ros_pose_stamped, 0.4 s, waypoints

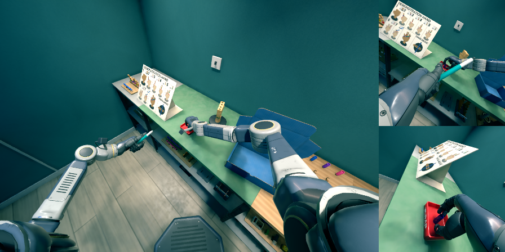R 697 -55 815, 28 7 -96, 93 23 29, 27, tips 15 26 125, 24 68 126, 6 68 125, -10 40 65, -21 39 59. L 461 170 940, -19 -85 -49, -98 18 7, 0, tips 54 -100 78, 23 -46 56, 5 -43 52, -12 -41 46, -29 -39 49. Base. Head -5 48. Camera 113 -6 1483, 66 -6 -74, -9 -100 0
right_pose: {position: {x: 0.6972, y: -0.0546, z: 0.8154}, orientation: {x: 0.609, y: 0.780, z: 0.115, w: 0.092}}
right_gripper: {position: 0.0266}
right_thumb: {thumb_x: 0.0150, thumb_y: 0.0259, thumb_z: 0.1246}
right_index: {index_x: 0.0240, index_y: 0.0676, index_z: 0.1258}
right_middle: {middle_x: 0.0065, middle_y: 0.0675, middle_z: 0.1254}
right_ring: {ring_x: -0.0098, ring_y: 0.0400, ring_z: 0.0647}
right_little: {little_x: -0.0213, little_y: 0.0391, little_z: 0.0593}
left_pose: {position: {x: 0.4614, y: 0.1701, z: 0.9397}, orientation: {x: 0.568, y: -0.651, z: 0.298, w: 0.406}}
left_gripper: {position: 0.0000}
left_thumb: {thumb_x: 0.0536, thumb_y: -0.1002, thumb_z: 0.0779}
left_index: {index_x: 0.0226, index_y: -0.0459, index_z: 0.0561}
left_middle: {middle_x: 0.0052, middle_y: -0.0433, middle_z: 0.0519}
left_ring: {ring_x: -0.0119, ring_y: -0.0414, ring_z: 0.0464}
left_little: {little_x: -0.0286, little_y: -0.0386, little_z: 0.0491}
base: {forward: 0.0000, left: 0.0000, turn_left: 0.000}
head: {pan: -0.088, tilt: 0.837}

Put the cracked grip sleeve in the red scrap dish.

right_pose: {position: {x: 0.6973, y: -0.0549, z: 0.8278}, orientation: {x: 0.607, y: 0.782, z: 0.115, w: 0.089}}
right_thumb: {thumb_x: 0.0152, thumb_y: 0.0260, thumb_z: 0.1246}
right_index: {index_x: 0.0240, index_y: 0.0677, index_z: 0.1258}
right_middle: {middle_x: 0.0064, middle_y: 0.0681, middle_z: 0.1255}
right_ring: {ring_x: -0.0098, ring_y: 0.0401, ring_z: 0.0655}
right_little: {little_x: -0.0209, little_y: 0.0391, little_z: 0.0586}
left_pose: {position: {x: 0.4612, y: 0.1701, z: 0.9398}, orientation: {x: 0.566, y: -0.650, z: 0.302, w: 0.409}}
left_thumb: {thumb_x: 0.0536, thumb_y: -0.1002, thumb_z: 0.0780}
left_index: {index_x: 0.0226, index_y: -0.0459, index_z: 0.0556}
left_middle: {middle_x: 0.0047, middle_y: -0.0454, middle_z: 0.0523}
left_ring: {ring_x: -0.0121, ring_y: -0.0423, ring_z: 0.0461}
left_little: {little_x: -0.0291, little_y: -0.0397, little_z: 0.0486}
base: {forward: 0.0001, left: 0.0004, turn_left: 0.001}
head: {pan: -0.087, tilt: 0.836}
